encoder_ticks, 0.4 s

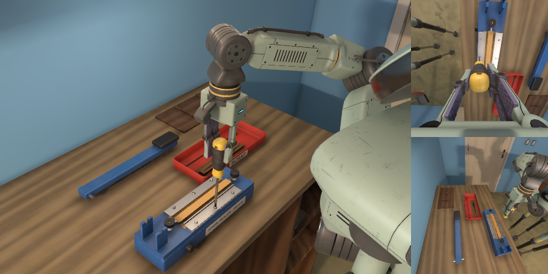R joints 54 121 -53 119 135 -102 151, 508 115 239, 1 0 -100, 94 34 0, 31. Torso joints 607. Base. Camera -89 557 793, 68 -46 -57, -53 -84 4
2658,3424,1440,3402,3584,893,3765,31,607,0,0,2048

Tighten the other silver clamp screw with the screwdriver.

2601,3366,1465,3390,3557,828,3575,22,607,0,0,2048
